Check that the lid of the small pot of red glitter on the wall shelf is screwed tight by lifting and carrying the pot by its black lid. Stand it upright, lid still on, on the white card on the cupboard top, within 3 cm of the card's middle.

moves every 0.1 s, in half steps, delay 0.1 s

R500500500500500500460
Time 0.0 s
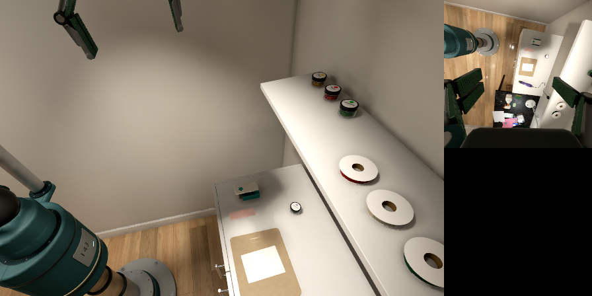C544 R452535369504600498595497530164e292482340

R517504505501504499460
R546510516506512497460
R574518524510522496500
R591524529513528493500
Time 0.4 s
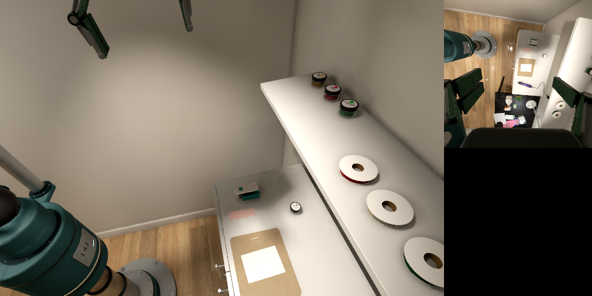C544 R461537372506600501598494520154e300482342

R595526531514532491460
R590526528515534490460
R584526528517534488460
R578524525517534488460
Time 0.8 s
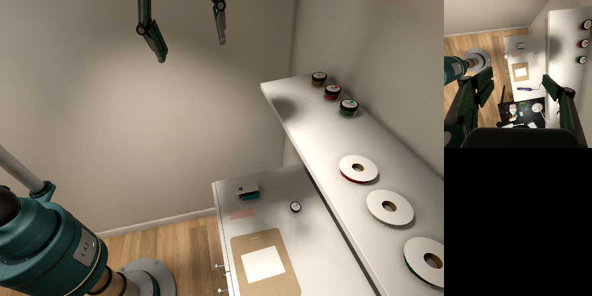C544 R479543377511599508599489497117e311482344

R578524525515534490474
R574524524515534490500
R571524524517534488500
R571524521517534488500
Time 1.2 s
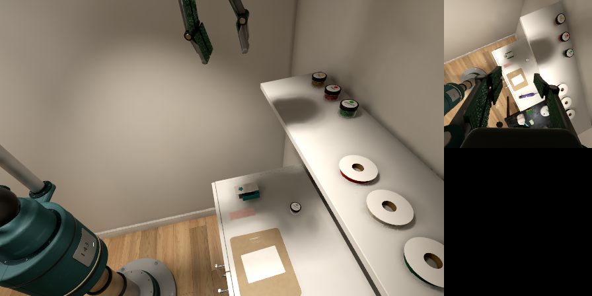C544 R498549384521597516593485466082e323483346

R571526521515534490500
R570528523514534488500
R567528523514534488500
R565528521515534490500
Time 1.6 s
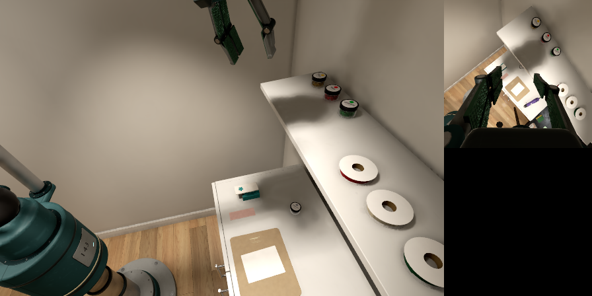C544 R514555389531593519580485442082e331485347

R571530521515534490500
R570532523515534490500
R571534524514534488500
R573536523514536488500
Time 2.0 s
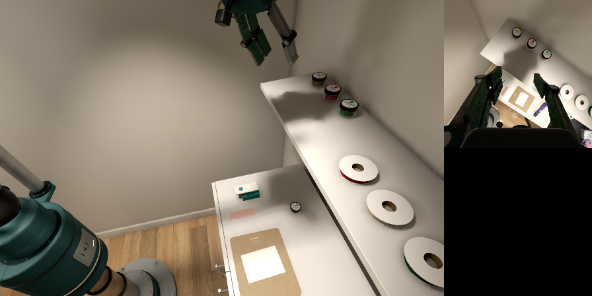C544 R530562394542589520561489421082e339487349

R574538524515536490500
R578544525515534490500
R584552525514532488500
R584558525513532490500
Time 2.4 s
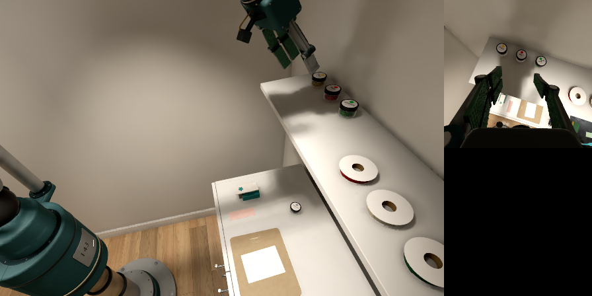C544 R548572399552584517537495407082e351491353

R573554523511526491500
R557548519508516494500
R536536509504508496500
R523522505
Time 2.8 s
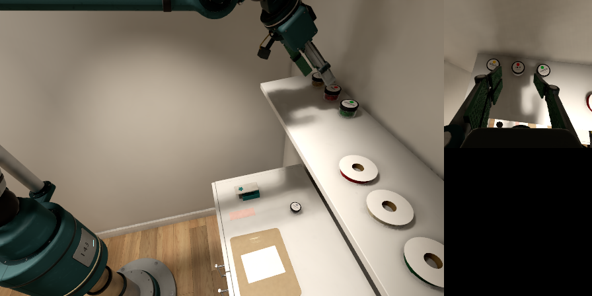C544 R560582403557581514524500403082e361495356

R509510503
hold
hold
hold
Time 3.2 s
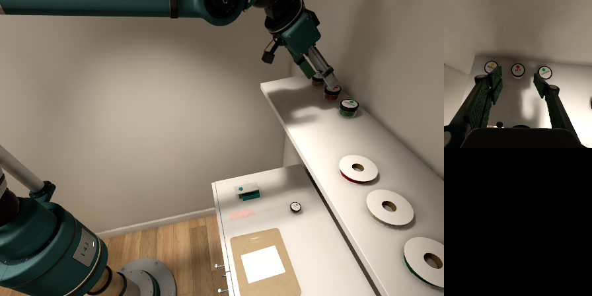C544 R562585404558580514523500403082e363496357

R503504500
R516522504
R528540508
R534546508
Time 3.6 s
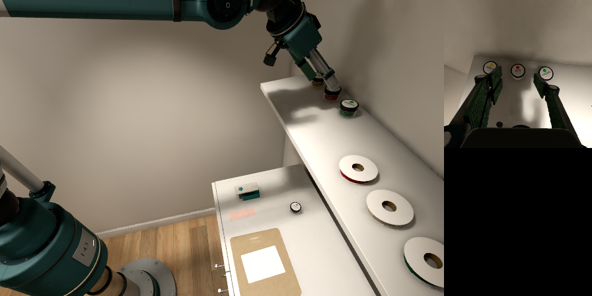C544 R565589405558580514523500403082e367498358

R530540506
R521528504
R513518504
hold
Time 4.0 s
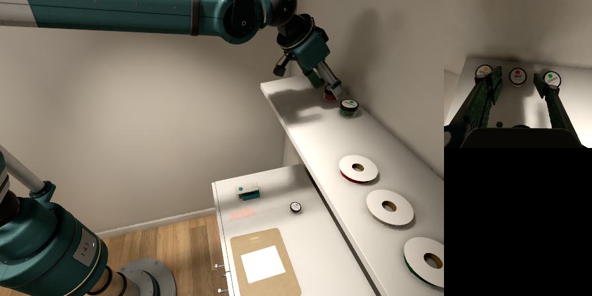C544 R570596406558580514523500403082e373502359

hold
hold
R500500500
hold
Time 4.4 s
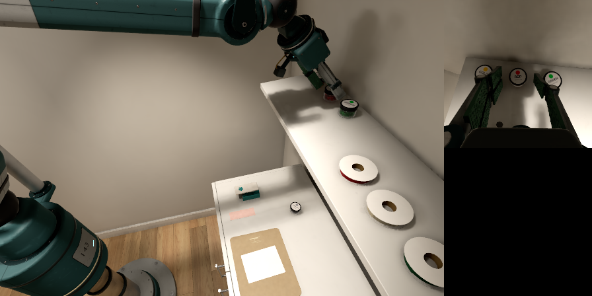C544 R570596406558580514523500403082e373502359

hold
R500500500
hold
hold
R500500500500500500460
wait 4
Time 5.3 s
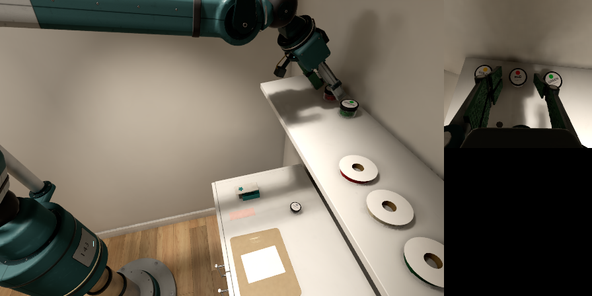C544 R571596406558580514523500403081e373502359

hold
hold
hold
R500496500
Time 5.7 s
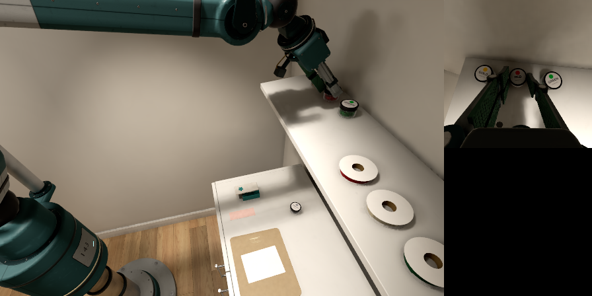C544 R571596406558580514523500403046e373502359

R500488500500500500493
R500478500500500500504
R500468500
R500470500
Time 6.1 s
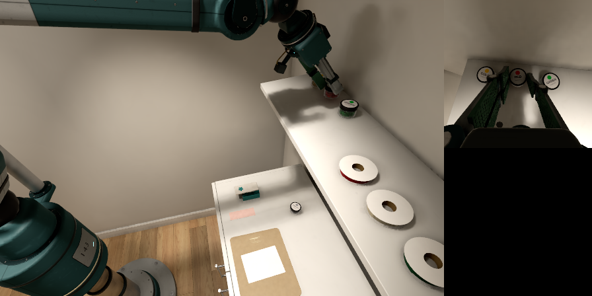C544 R571592406557581514523500403047e373501359

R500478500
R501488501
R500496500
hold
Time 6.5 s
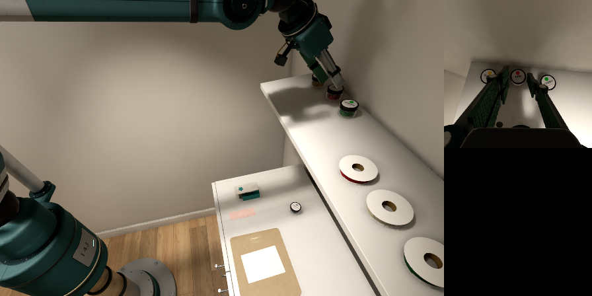C544 R571588406558580514523500403047e372501359

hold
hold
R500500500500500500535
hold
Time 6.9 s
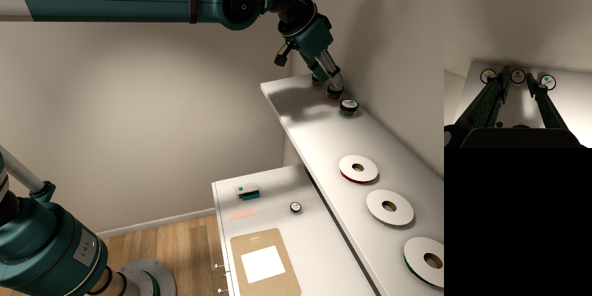C544 R571589406558580514523500403041e372501359

hold
hold
hold
hold
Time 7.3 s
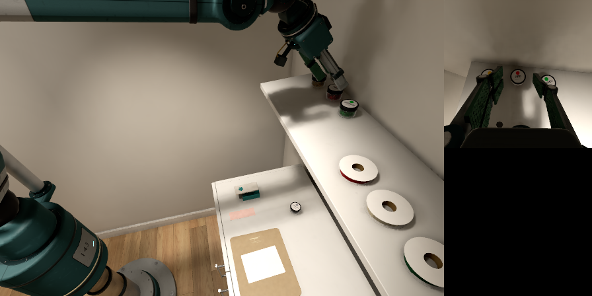C544 R571588406558580514523500403082e372501359

R503508500
R503522500
R507532501
R510532501
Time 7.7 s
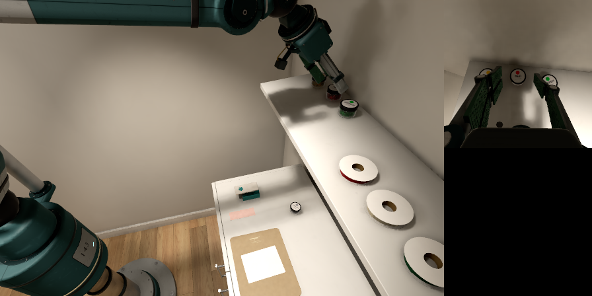C544 R571593406558580514523500403082e373502359

R510526501499500501500
R506514500
R501506501
hold
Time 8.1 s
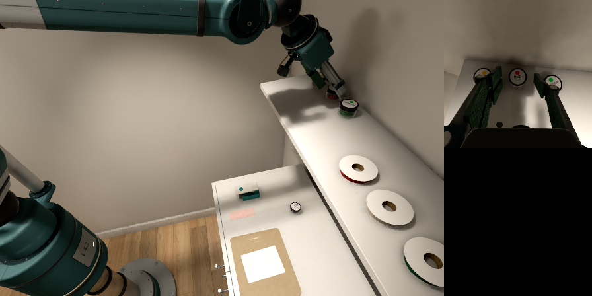C544 R573597406558580514523500403082e375503359

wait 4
R500500500500500500460
hold
hold
hold
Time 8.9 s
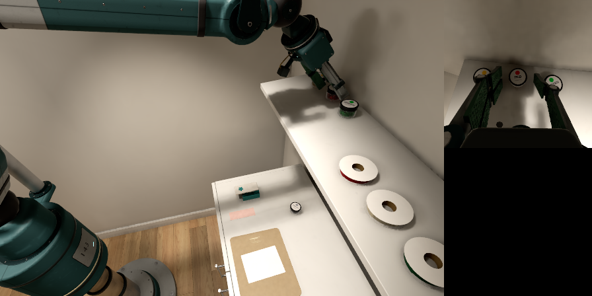C544 R573597406558581514523500403082e376503360

hold
hold
hold
R500500500500500500493
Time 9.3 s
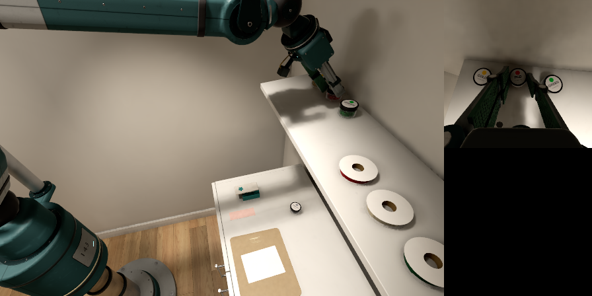C544 R573597406558581514523500403046e376503360

R500494500
R500486500
R500478500500500500504
R500470500
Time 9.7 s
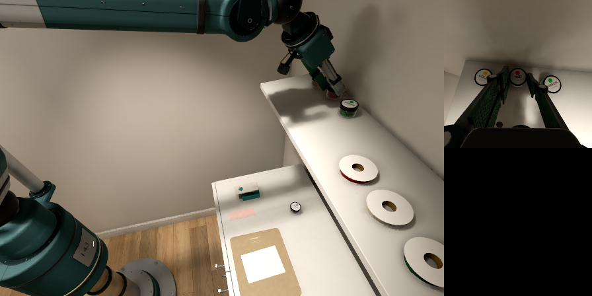C544 R573595406557581514523500403046e375503360

R500470500
R500476500
R500488500
R500496500
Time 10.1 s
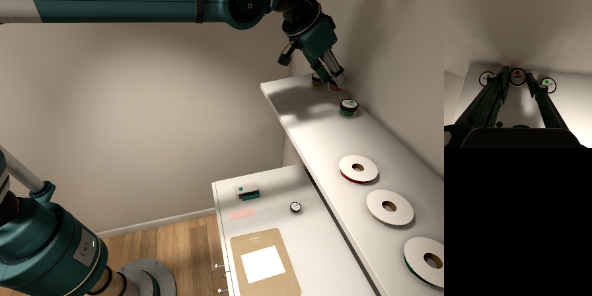C544 R573589406557581513523500403046e374502359

hold
hold
hold
hold
R477494495
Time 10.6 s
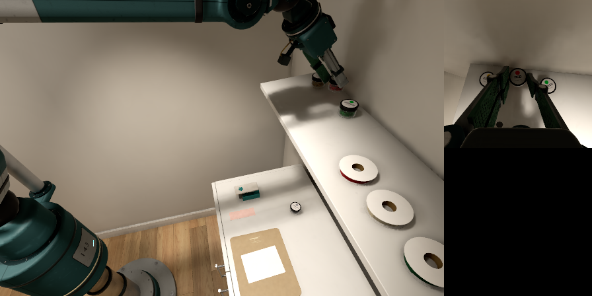C544 R573589406558581514523500403046e374502359

R450488491
R425482486
R413484483
R402484478
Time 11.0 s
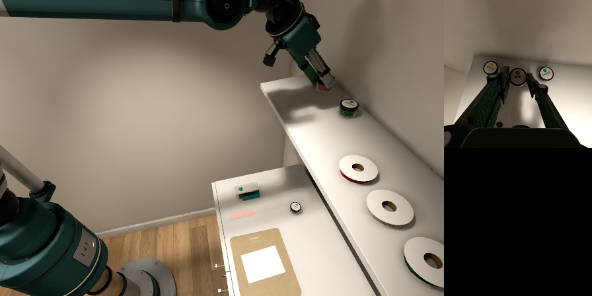C544 R561586404559580514523500403046e364497357

R396486472500502503500
R398492468500504503500
R399498464499504504500
R403506457499504504500
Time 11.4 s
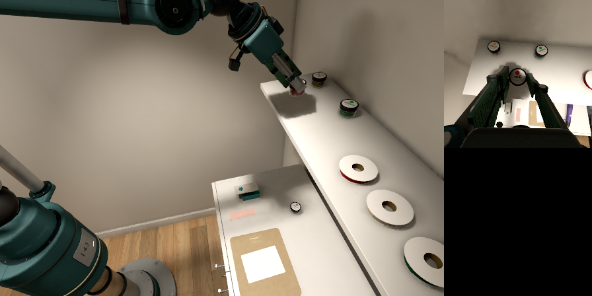C544 R535584396559580513521500402046e338487351

R407514449499506504500
R411524445499506504500
R418534441499506504500
R429546435499506504500
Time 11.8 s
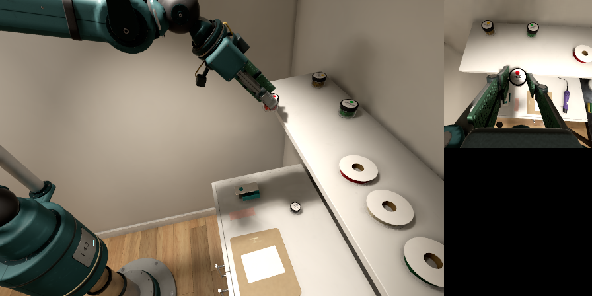C544 R515589384559580511517500402046e319483346

R439556433499508504500
R449566432499508504500
R459572433497508503500
R470578433497508503500
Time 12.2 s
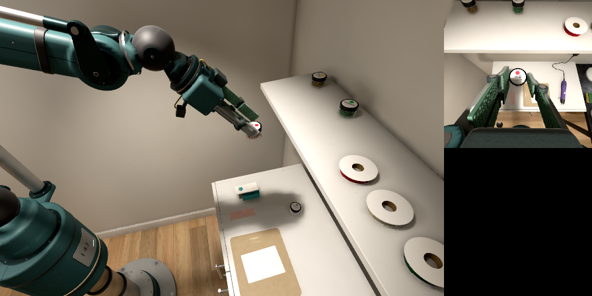C544 R504601371560580509513501401046e312482344

R478582434499508504500
R486586437497508506500
R492590439496508504500
R496592443497508503500
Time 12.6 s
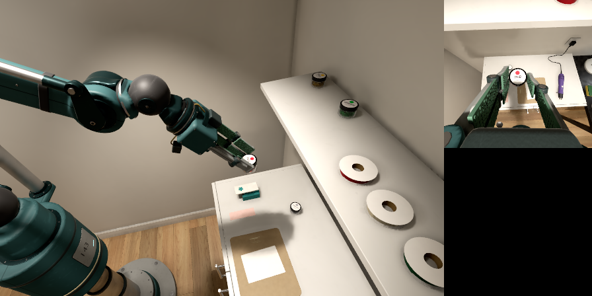C544 R499623356560580505508501400046e318483343

R498592445499508504500
R503594450497508506500
R506596453497508506500
R506596456499508504500
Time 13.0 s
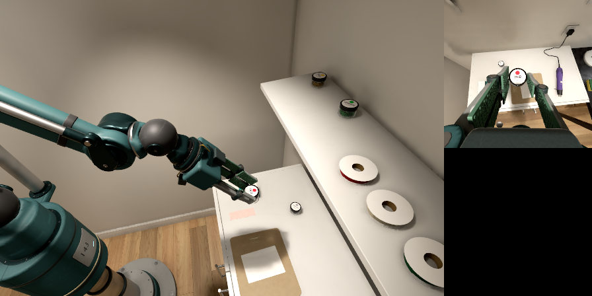C544 R500644344561580502502501400046e334485342

R506598459499506504500
R508598463499506504500
R509600467499506504500
R509600470497506506500
